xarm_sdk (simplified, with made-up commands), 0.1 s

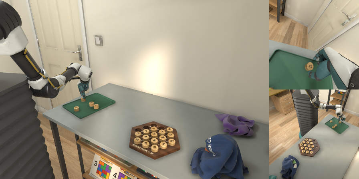R 546 -138 827, 0 0 -100, 75 66 0, 29, tips 15 17 124, 15 77 126, 6 43 74, -10 40 66, -21 39 59. Base. Camera -492 -715 1359, 90 18 -40, 19 -98 -1
arm.set_servo_cartesian([545.5, -137.8, 827.4, 180.0, 0.0, 131.2])
arm.set_gripper_position(252)
arm.move_thumb(14.8, 16.7, 124.5)
arm.move_index(14.7, 77.0, 125.6)
arm.move_middle(6.5, 43.5, 73.8)
arm.move_ring(-9.8, 39.9, 65.6)
arm.move_little(-21.4, 38.9, 59.3)
base.move(0.0, 0.0, 0.0)

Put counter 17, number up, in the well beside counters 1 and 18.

arm.set_servo_cartesian([544.2, -138.2, 827.7, 180.0, 0.0, 131.1])
arm.set_gripper_position(253)
arm.move_thumb(14.8, 16.8, 124.5)
arm.move_index(14.8, 76.9, 125.7)
arm.move_middle(6.5, 43.5, 74.0)
arm.move_ring(-9.8, 39.9, 65.8)
arm.move_little(-21.2, 38.9, 59.3)
base.move(0.1, 0.0, 0.0)
